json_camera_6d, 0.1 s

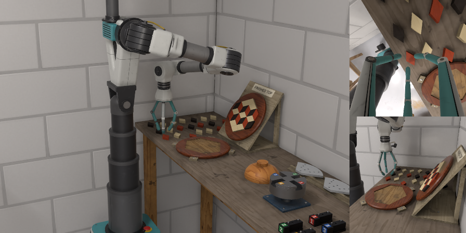R -52 62 2283, -1 95 31, 85 17 -50, 43, tips 0 -28 200, 24 14 200, -24 14 200. Base. Camera 1596, 0 -95 -30
{"arm": {"position": [-0.052, 0.062, 2.283], "rotation": [0.524, -0.259, 0.811, 0.851, 0.168, -0.497], "gripper": 0.043, "thumb": [0.000, -0.028, 0.200], "index": [0.024, 0.014, 0.200], "middle": [-0.024, 0.014, 0.200]}, "base": [0.000, 0.000, 0.000]}

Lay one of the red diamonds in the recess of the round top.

{"arm": {"position": [-0.052, 0.071, 2.285], "rotation": [0.532, -0.257, 0.807, 0.847, 0.172, -0.503], "gripper": 0.043, "thumb": [0.000, -0.028, 0.200], "index": [0.024, 0.014, 0.200], "middle": [-0.024, 0.014, 0.200]}, "base": [0.000, 0.000, 0.000]}
